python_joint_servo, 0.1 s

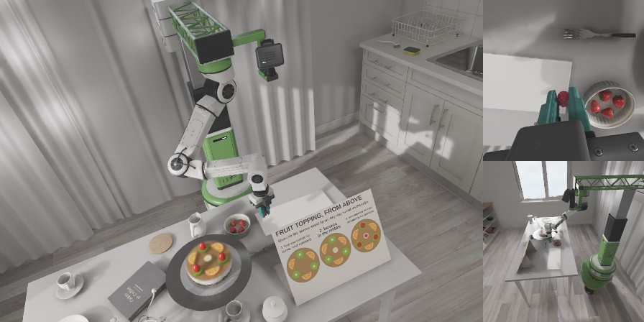R joints 68 56 -115 129 49 -95 52, 687 6 136, 0 1 -100, 26 -97 -1, 16. Torso joints 558. Base. Camera 1663 -257 1199, -78 17 -60, 32 93 -16
arm.servo_j([1.187, 0.972, -2.005, 2.253, 0.856, -1.651, 0.908])
arm.gripper.move(0.016)
torso.move(0.558)
base.move(0.000, 0.000, 0.000)

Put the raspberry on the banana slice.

arm.servo_j([1.260, 1.041, -1.937, 2.209, 0.944, -1.622, 0.770])
arm.gripper.move(0.015)
